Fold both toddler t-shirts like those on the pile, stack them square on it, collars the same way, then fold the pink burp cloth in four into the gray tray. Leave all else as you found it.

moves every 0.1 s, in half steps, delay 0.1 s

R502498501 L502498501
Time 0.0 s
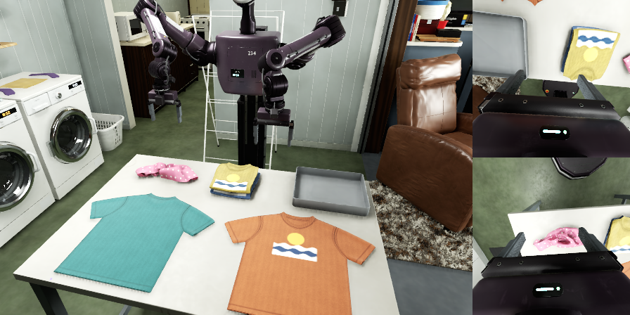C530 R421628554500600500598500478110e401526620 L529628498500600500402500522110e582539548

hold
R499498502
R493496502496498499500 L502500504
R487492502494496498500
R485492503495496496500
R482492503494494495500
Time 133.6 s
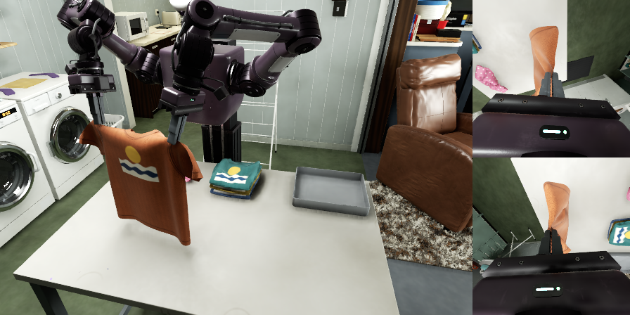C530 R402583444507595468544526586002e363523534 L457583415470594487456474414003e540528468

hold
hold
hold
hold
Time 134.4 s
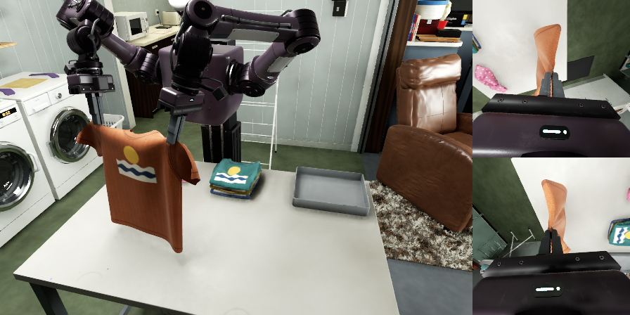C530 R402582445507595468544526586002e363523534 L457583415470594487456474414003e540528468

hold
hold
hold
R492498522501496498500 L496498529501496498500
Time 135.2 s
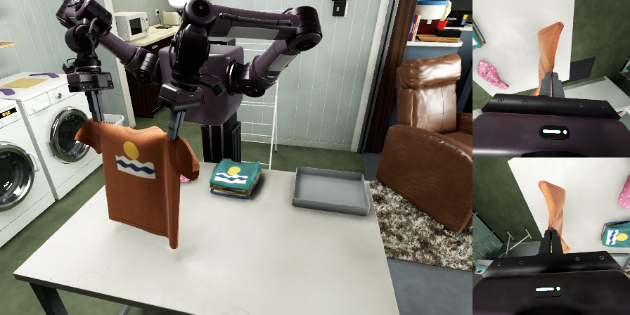C530 R399582453510595471540522589002e359522542 L456582426472595488460477411003e542525471

R486498544507494498500 L493498557505494497500
R487500542507492498500 L494500556507494498500
R489498543507494498500 L496500557507494498500
R490498545507494498500 L497498558507494498500
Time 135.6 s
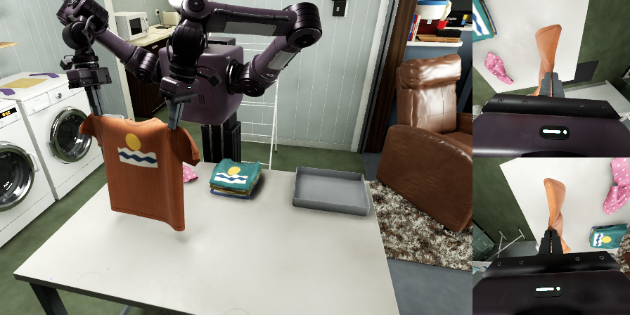C530 R396582462513596476536518592002e355524548 L454582439474596491464482408003e543525472

R493498544507494498500 L498496557507494498500e498488514
R495498543507494498500 L498498554507494498500e499482520
R495498543507496498500 L498498551505496497500e498486514
R497500540507496498500e499496526 L501500551507496498500e499494504
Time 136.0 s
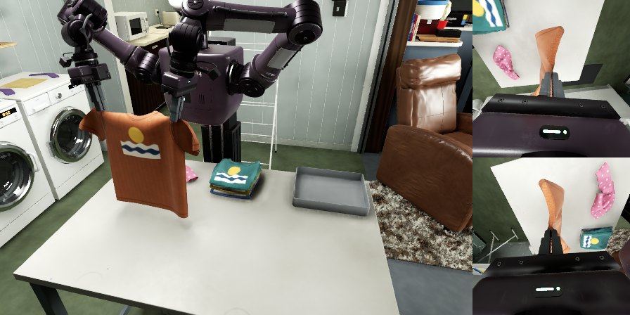C530 R394582471516597482532512594002e353525554 L453582451476597494468487406003e543522476

R498500538507494498500e505488528 L502500549508496497500
R500498540507494498500e503492524 L503498548508496497500
R500498540507496498500 L503500548507496498500
R501502538510496498500 L503502548508496499500
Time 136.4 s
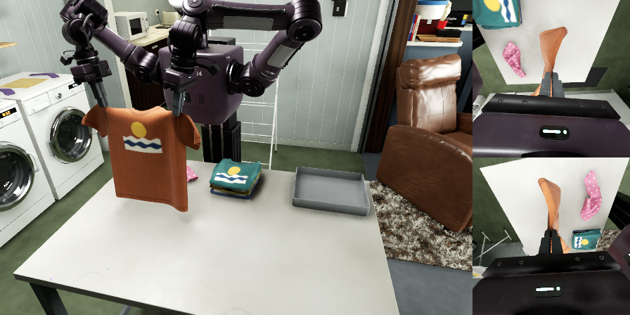C530 R393582480518598487528507596002e353524560 L453582461478598499471493405003e544522476

R501502538510496498500 L505502546510496498500
R503502537508496497500 L505502544510496498500
R503504537508498497500 L503504545508496497500
R503504537510498498500 L505504544508498497500
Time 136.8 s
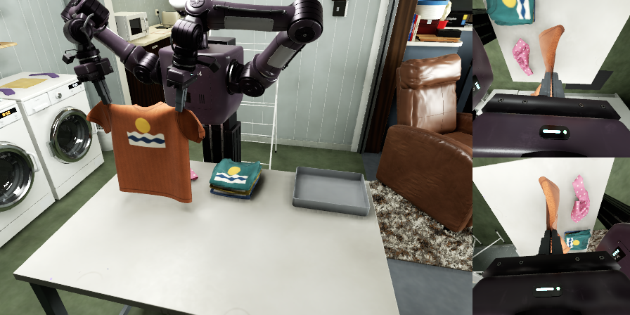C530 R393583488521598495526499597002e352526562 L454583472480598505475500403003e544523476

R503504537510496498500 L506504542510498498500
R505506536510496498500 L507504541510496498500
R507506535510498498500e502498510 L507506541510498498500
R505506534510498498500e506494511 L506506539510498498500
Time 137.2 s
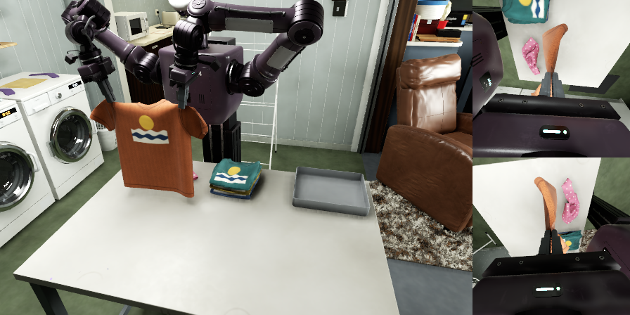C530 R394584495523597502524493597002e351526565 L455584480482598511477506403003e545524475

R507504532508498499500e506494508 L508506536510498498500
R506502521506498500500e503496503 L507504522
R503500508
hold
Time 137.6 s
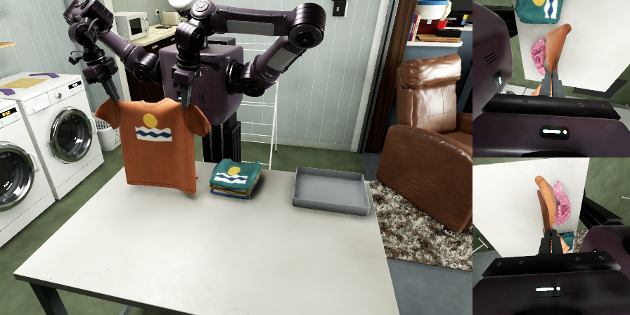C530 R395585500523597507522488597002e352526566 L456585486483597516477511403003e546525474

hold
hold
hold
hold
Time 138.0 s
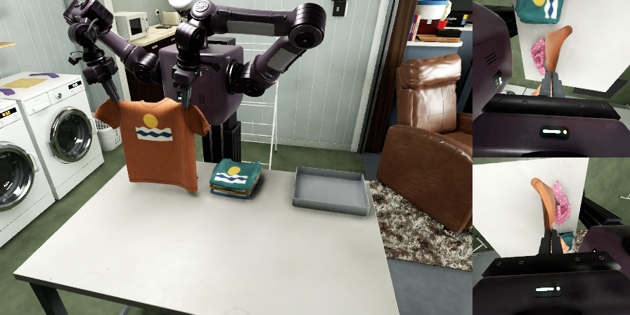C530 R395585500523597507522488597002e352526566 L455585485483597516477512403003e546526474

hold
hold
hold
hold
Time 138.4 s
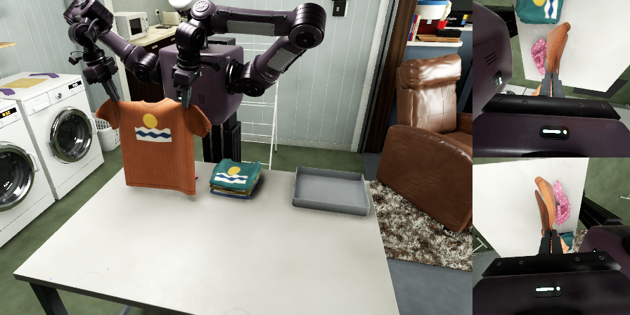C530 R395585500523597507522488597002e352526566 L456585485483597516477512403003e546525474

R503500503
hold
R500500494 L500500494
R496504483 L496504483
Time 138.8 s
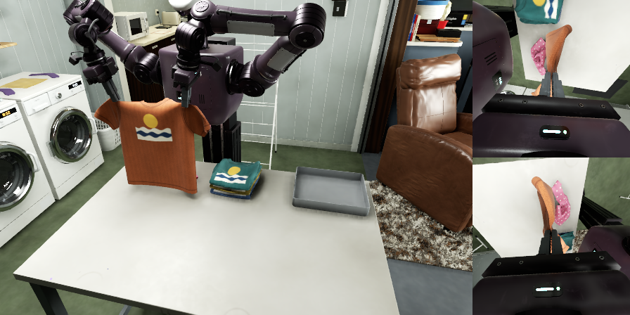C530 R395585500523597507522488597002e352526566 L455585485483597516477511403003e546525474

R495508475499500502500 L494508476
R495508475 L495510475499500502500
R495508475497500500500 L497508476
R496508478 L497508476497500500500
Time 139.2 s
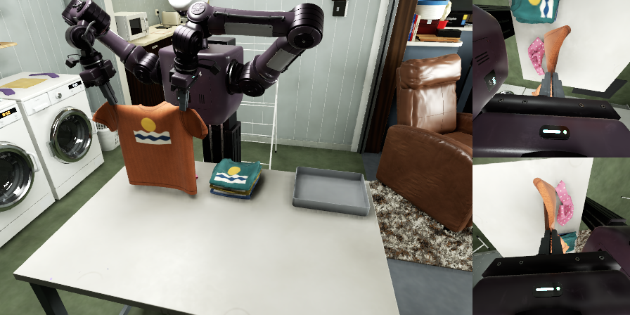C530 R393587494523597506522489597002e352525562 L454587479482597515477511403003e544526472

R497510479 L496510478
R496512478497500500500 L496512478497500500500
R496514478 L496514478
R496514478 L496514478
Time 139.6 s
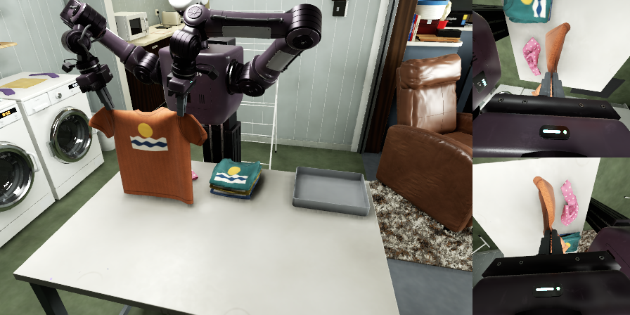C530 R392590489523597505522490597002e352525558 L453590474482597514477510403003e542526471

R497516476499500502500e507496480 L497516476499498502500
R495516475 L497518476
R495520472496500502500 L497520473497500500500
R494528471 L494526471496500502500
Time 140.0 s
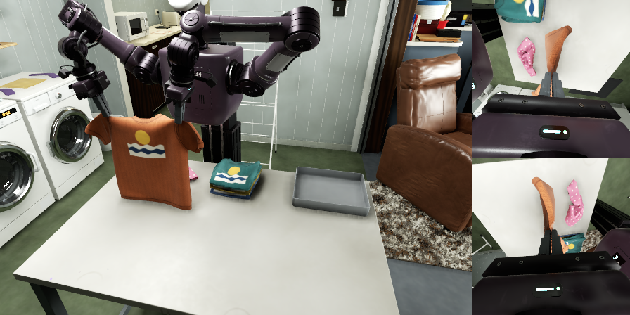C530 R391594483523597504522490597002e353525554 L452594468482597513478509403003e541527469

R493532468497500500500 L492532467496500502500
R493536465497500500500 L493538465
R493540465496500502500 L492540464497500500500
R493540465496500502500 L492540464496500502500
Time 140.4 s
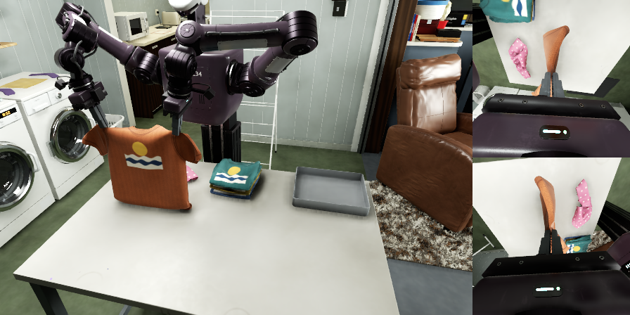C530 R389601475522597502522493597002e353528547 L450602461481598511477507403003e538530465

R492538464496500502500 L493538465496500502500
R492538464496500502500 L495538464496500502500
R493540462494500500500 L493540462494500500500
R493542462e496526462 L493540462
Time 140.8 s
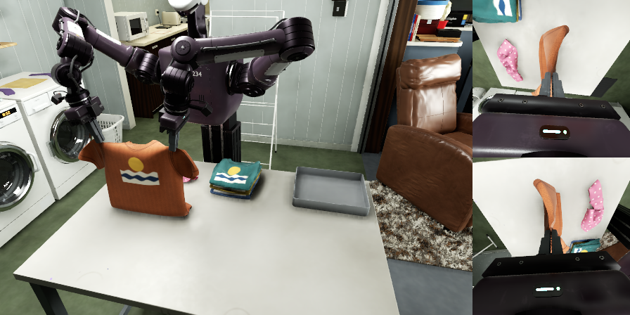C530 R387612466521598499522496597002e352531540 L448612451481598508477503403003e535533462

R492542464496502502500e497526461 L492540464496500502500
R490542462496500502500 L492542461496500502500
R493540462494500500500e502528462 L493542462496500502500
R493540462496500502500e499536462 L493540462496500502500
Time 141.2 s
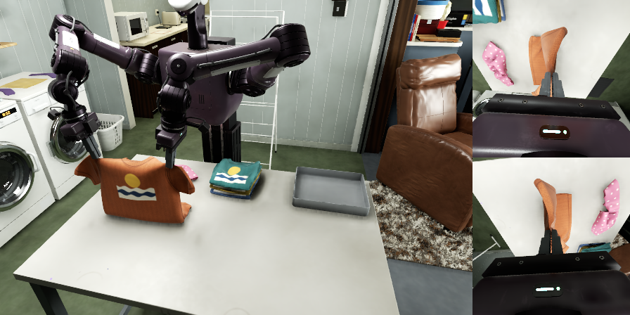C530 R385621457521598496523499597002e352537532 L446621442480598506477501403003e531537458

R492540464496500502500 L492540464496500502500
R492540464496500502500 L492540464496500502500e475512486
R493538465496500502500 L493540465494500500500
R495538466494500500500 L493536465
